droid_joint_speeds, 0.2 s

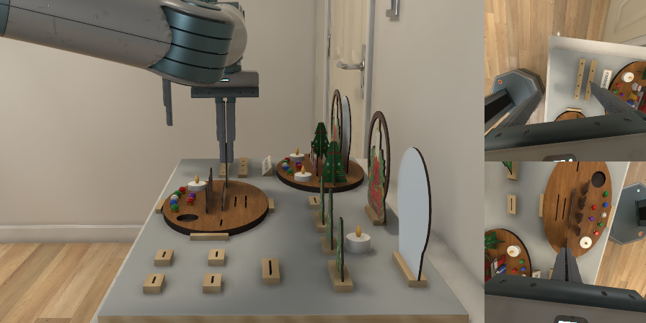R joints 74 19 -78 87 -106 96 1, 641 -53 87, -1 -1 -100, -91 42 0, 3. L joints 83 27 -85 91 -96 92 -37, 649 123 136, 0 0 -100, 98 -17 0, 128. Torso joints 714. Camera 247 -1041 343, 39 89 -24, 92 -40 -2

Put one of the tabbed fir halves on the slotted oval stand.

[-0.03, 0.00, -0.02, -0.02, -0.03, -0.03, -0.01, 1.00, 0.00, 0.00, 0.00, -0.01, 0.00, 0.00, -0.01, 0.00, 0.000]
